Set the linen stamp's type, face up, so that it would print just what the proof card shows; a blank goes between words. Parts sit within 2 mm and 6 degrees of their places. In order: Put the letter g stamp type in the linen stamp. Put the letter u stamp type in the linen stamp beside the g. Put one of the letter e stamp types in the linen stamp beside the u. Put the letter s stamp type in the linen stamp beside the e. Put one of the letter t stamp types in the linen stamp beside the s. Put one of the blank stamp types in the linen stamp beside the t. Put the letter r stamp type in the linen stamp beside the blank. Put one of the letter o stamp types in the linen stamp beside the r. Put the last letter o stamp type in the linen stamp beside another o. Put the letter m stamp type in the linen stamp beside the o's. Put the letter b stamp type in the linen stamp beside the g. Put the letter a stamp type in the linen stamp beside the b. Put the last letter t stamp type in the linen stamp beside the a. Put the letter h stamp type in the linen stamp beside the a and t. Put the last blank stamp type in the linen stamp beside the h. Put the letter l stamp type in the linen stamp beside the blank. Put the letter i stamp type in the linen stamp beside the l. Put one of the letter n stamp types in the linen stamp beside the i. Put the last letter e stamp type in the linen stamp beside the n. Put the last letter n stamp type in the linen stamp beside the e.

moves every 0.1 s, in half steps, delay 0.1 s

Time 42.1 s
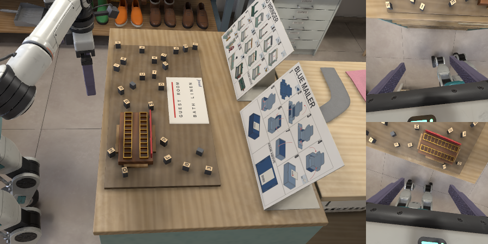C549 R451680440500600500526500404128e430625369 L410695514500600500526500403128e345624549

hold
B502500496
B508500485
B517500471
R505502498 B525499457
L505502498 B531498446
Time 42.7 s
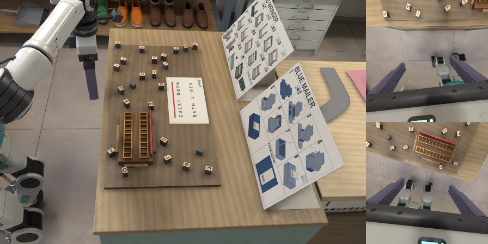C549 R458680433500600500518500402128e431625363 L423695510500600500518500402128e361625550

L503500497 B536498437
R499500497 B539498431
B540497428
B540497429
B538498432
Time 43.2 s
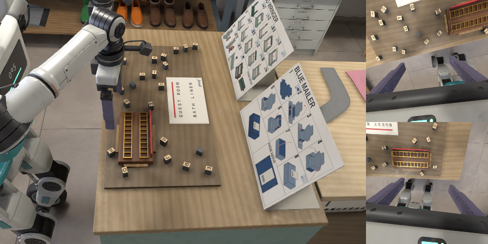C549 R476680405500600500492500400128e432625345 L463695488500600500492500400128e413624544

B534498439
B529498449
B522499460
B515500473
R499498504 B507500488
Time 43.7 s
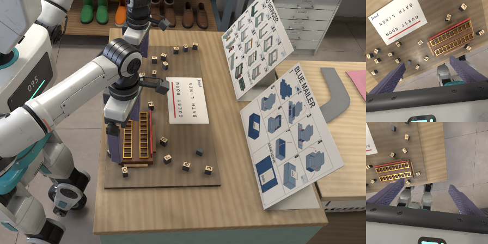C549 R484680384500600501475501403128e430625333 L486695468499600500475500403128e446624531

L498500506
hold
hold
L501500498
hold
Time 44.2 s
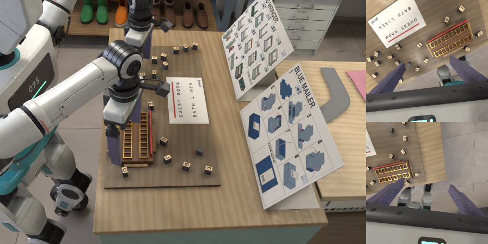C549 R484680384500600500474500403128e430625333 L486695468500600500474500403128e447625532

hold
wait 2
L503500503500498500500
L506496511501496498500
L511494521500492496500
L516492532500488496500e480500514
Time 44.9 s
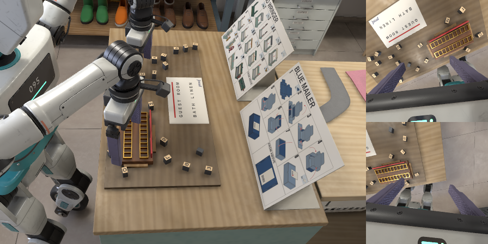C549 R484680384500600500474500403128e430625333 L487695469501600500476501403128e446625533

L519490539500486494500e475498514
L523486547501482492500e473502520
L525486557501478492500e469508525
L526486566498476493500e464510527
L523488573498474493500e461514530
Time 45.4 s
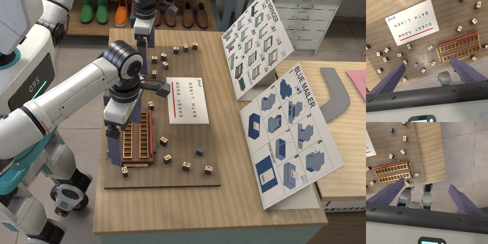C549 R484680384500600500474500403128e430625333 L493692482507600500493501400128e437627539

L520490581499472491500e460518532
L517494584498470493500e459524534
L513498584496470494500e462530532
L510504585495470496500e462534532
L507512586495470496500e464538531
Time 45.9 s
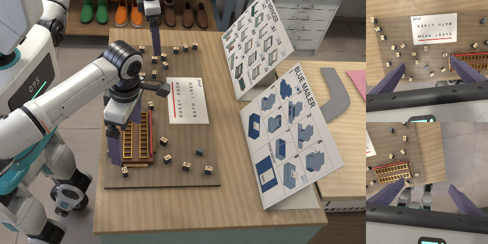C549 R484680384500600500474500403128e430625333 L498690505514599499520496402128e426635549

L503520582494470498500
L499528575494472500500
L499536568493474502500e482552525
L499542559494476504500e487554523
L498546549493480506500e497554518
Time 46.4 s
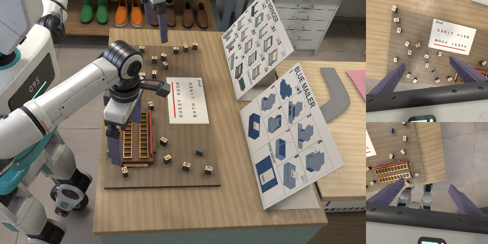C549 R484680384500600500474500403128e430625333 L498697525515599495545489412128e420649556

L499548540493482506500e501554515
L503550531495484507500e508552512
L505550521497488507500e516550508
L508548514499492508500e519546505
L510546508500494506500e523542502
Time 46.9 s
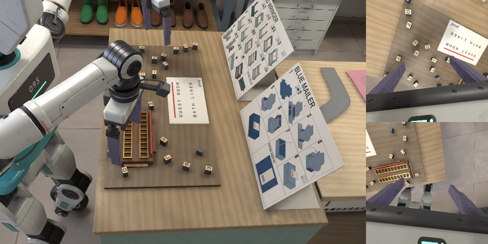C549 R484680384500600500474500403128e430625333 L499711534510599491558487420128e422663559

L512542502502494507500e528540500
L513534499502496507500e529530498
L513530499504498506500e527522497
L513526499505498504500e525516497
L514520497505498504500e526512495
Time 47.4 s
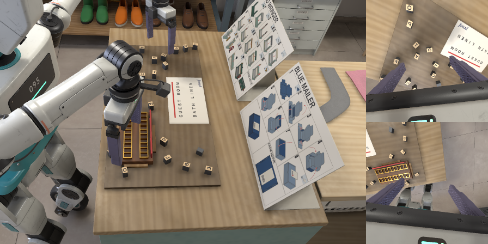C549 R484680384500600500474500403128e430625333 L502721534504600493562492422128e430671559

L514516497505500504500e526510493
L511512498506500502500
L511510500506500502500
L510506497506500502500
L509504499
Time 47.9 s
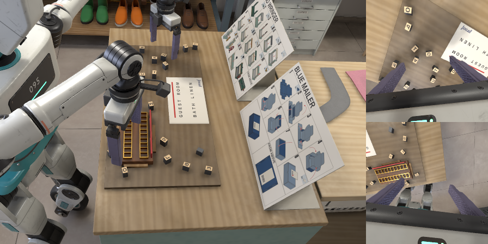C549 R484680384500600500474500403128e430625333 L505725534500600498562498422128e435673557

L506502500504500501500
hold
hold
R487500491 L501526498501500498460
R470500478 L504554495501502498460
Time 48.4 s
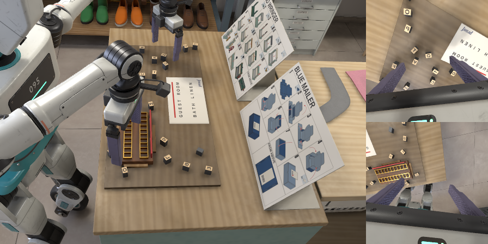C549 R484680384500600500474500403128e429625332 L507725534500600500563500422128e436673557

R447500458 L504564495500502500460
R427500440 L502558494
R413498430e424508426 L501534496501500498460
R409498431e418512430 L501510498501500498460
R411500431e420522435 L500500500501500498461
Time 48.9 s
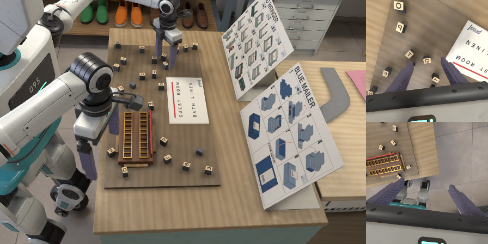C549 R466680369501600500474501403128e412627314 L507739533500600501562500421061e436674557

R417500436e425528443
R439500453e445524459
R462500470e466516476
R482500485
hold
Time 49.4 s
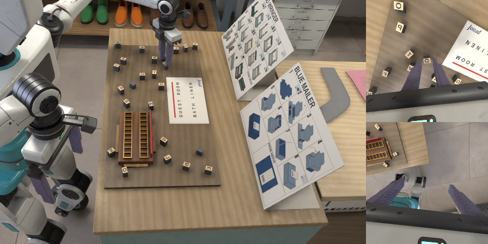C549 R450680356501600501475501403128e399633303 L507739533501600501562500421032e436674557

hold
hold
L500520500
L499538497500502500486
L498532499
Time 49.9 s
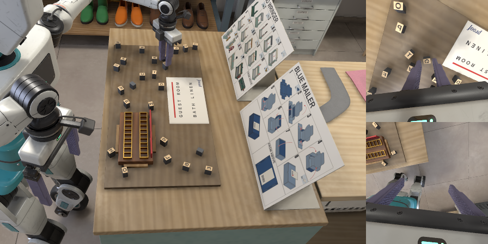C549 R449680356500600500474500403128e399633304 L507743532501600501561500421032e436674557

L500512500
hold
hold
L500500500
hold
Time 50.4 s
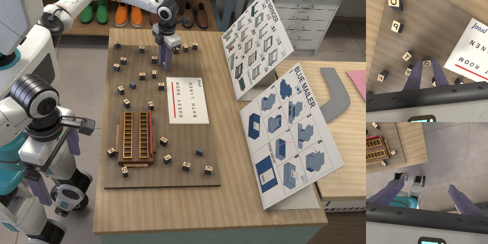C549 R449680356500600500474500403128e399633304 L507744532501600501561500421021e436674557

hold
L500500500500500500496
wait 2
L500476500
L500448500
L500434500
L499434497
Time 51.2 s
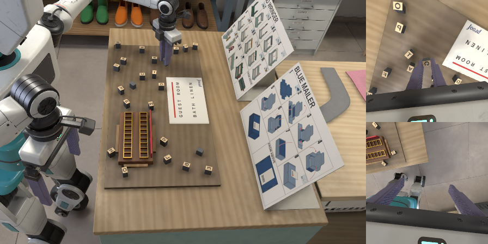C549 R449680356500600500474500403128e399633304 L507735532501600501561500421021e436674557

L498446484499508502500
L496460466499518502500
L493474435500534500500
L488484408501548498500
R500500500 L485492394501556498500
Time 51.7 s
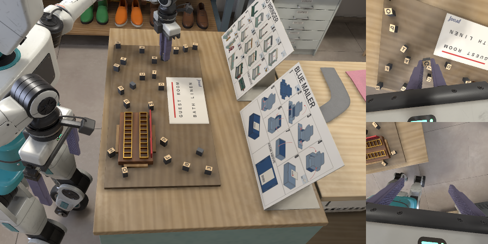C549 R449680356500600500474500403128e399633304 L506725519502600501540500408021e441675555

L487496390498558499500
L485500389498560499500e554510471
L485500389500560500500
L486500387500558500500
L486500387500558500500
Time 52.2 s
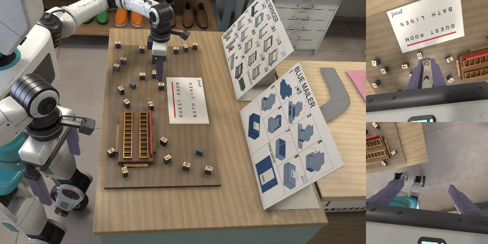C549 R449680356500600500474500403128e399633304 L502725488502600500485501401021e457679546

L487500390501558498500
L485500389501558498500e565496437
L486498387500558500500e562478434
L485496389499560497500e556478427
Re499488497 L485496389499560497500e552476421
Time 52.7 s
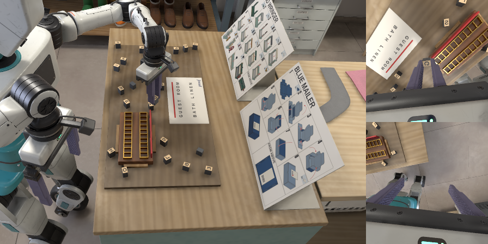C549 R449680356500600500474500403128e399633304 L498724458504600500434502425021e475677527

L485498389501558498500e549474416
L487500390501558498500e546484408
L487502390501558498500e537494403
L486508392501556498500e531500403
L487514401501552498500e522502410
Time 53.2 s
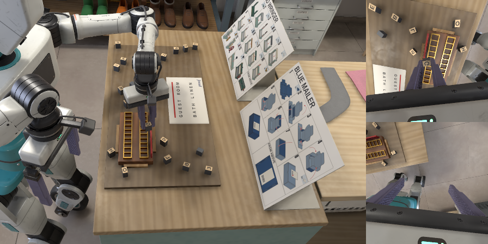C549 R449680356500600500474500403128e399632304 L494725428505600500404504471021e487674501

L490524425501540498500
L495532453499524497500
L497524480498512499500
L500508496
hold
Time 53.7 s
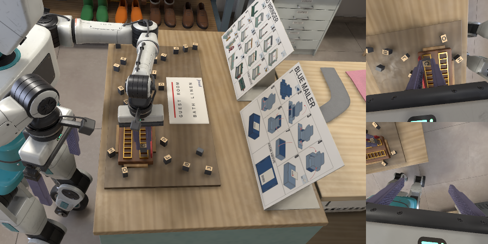C549 R449680356500600500474500403128e399632304 L493730416505600499400505493021e488676491

hold
L502514501
L501528503500498500500
L501530503
L500526500
L500522500
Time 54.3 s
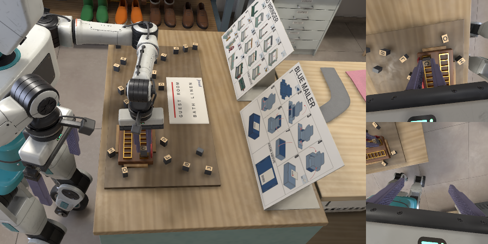C549 R449680356500600500474500403128e399632304 L493735416505600499400505492021e488679491

L500518500
hold
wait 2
L498500499500500500510
L498500499500500500504
hold
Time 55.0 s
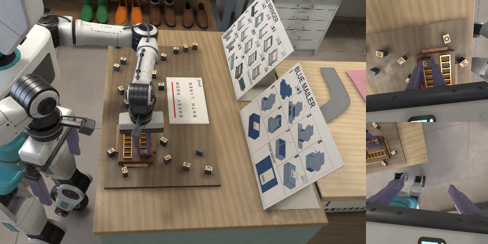C549 R449680356500600500474500403128e399632304 L493738416506600499401506491021e488680492

hold
L506500500500500500500
hold
L500500500
hold
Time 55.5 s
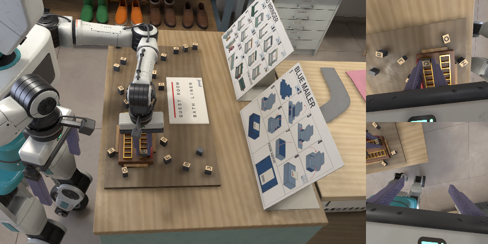C549 R449680356500600500474500403128e399632304 L493738416505600499400505492025e488680491

hold
L500478500
L501456503500500500508
L505456515
L512472537
L522486566500502500500
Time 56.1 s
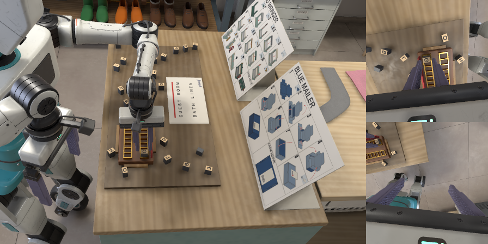C549 R449680356500600500474500403128e399632304 L494731418505600499400505492033e488677495

L529494591503504499500
L532500607503506499500e474494595
L534504612503506499500
L536508612502504501500
L537508611502504501500
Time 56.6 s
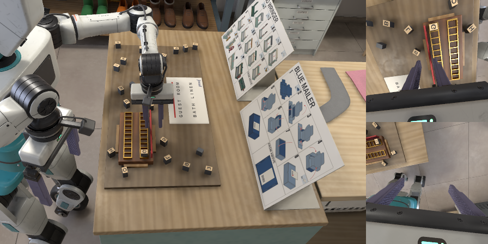C549 R449680356500600500474500403128e399633304 L502730445506600499400506496033e480677520

L536510612503504499500
L536510612503504499500e450494569
L536508612504504500500
L536506612504504500500
L537506611503504499500
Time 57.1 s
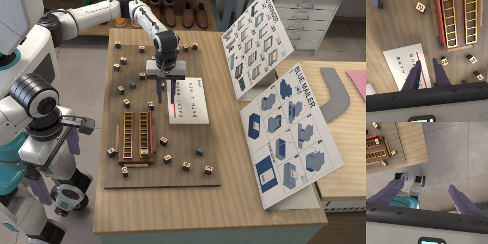C549 R449680356500600500475500403128e399633304 L512733476506600501400506500033e465676539

L537502611503506499500
L536500612503506497500
L534500612503504497500
L534498612503504499500
L536496612503504499500
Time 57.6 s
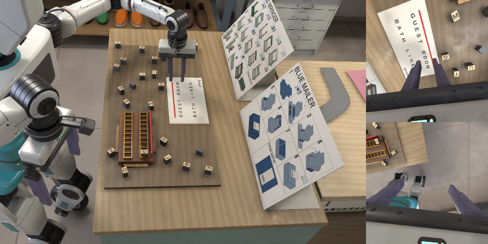C549 R449680356500600500474500403128e399633304 L521733507507600502400507505033e454676548

L537496611503504499500
L537496611503504499500
L537496611503506499500e499492502
L536496612505506498500e507490498
L536498612505504498500
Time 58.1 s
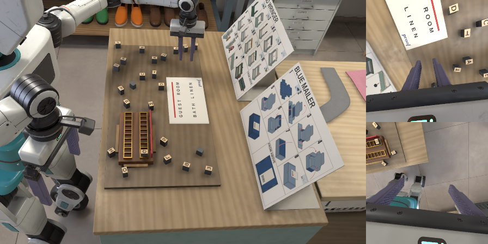C549 R449680356500600500474500403128e399632304 L531732538507600503401507509033e453675549

L537504611503504499500
L537510604503504499500
L535516597505504498500
L528524573503504497500
L518532548
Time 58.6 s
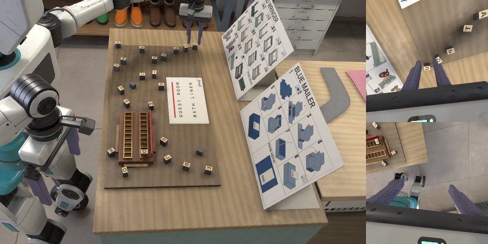C549 R449680356500600500474500403128e399632304 L539735566508600504401507513033e464675541

L510524523
L506510507
L504500500503500499500
hold
hold
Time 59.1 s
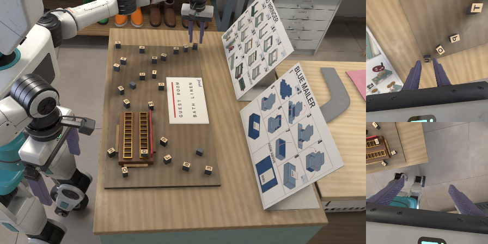C549 R449680356500600500474500403128e399632304 L541739571509599505401508514033e466675538

L500500500
L500510500
L500530500
L500538500500502500500
L502522501
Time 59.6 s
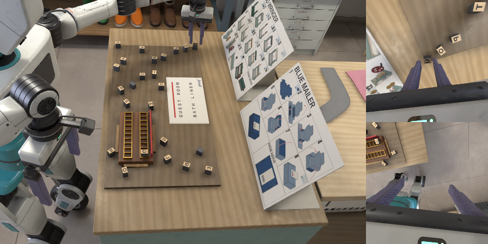C549 R449680356500600500474500403128e399632304 L541743571509599505401508514033e466678538

L500506500
hold
hold
hold
L500500500502500501485
hold
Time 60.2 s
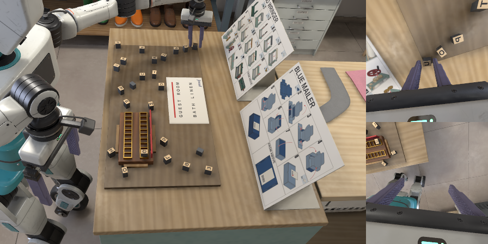C549 R449680356500600500474500403128e399632304 L541744571509599505401508515033e466678538

L500500500500500500500
hold
hold
hold
L502476501500500500496
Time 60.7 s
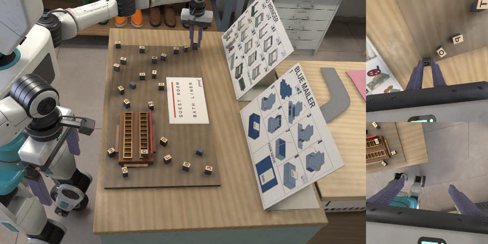C549 R449680356500600500474500403128e399632304 L541744571509599506401508515021e466678538

L502450501
L500434500
L497432497
L493444484
L489462468500498500500
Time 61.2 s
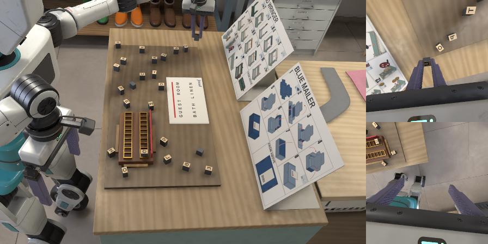C549 R449680356500600500474500403128e399632304 L541729569509599506401508515021e465672539

L482476442500496500500e458496535
L473486419
L465492403497496501500
L464496394
L463500389497496503500
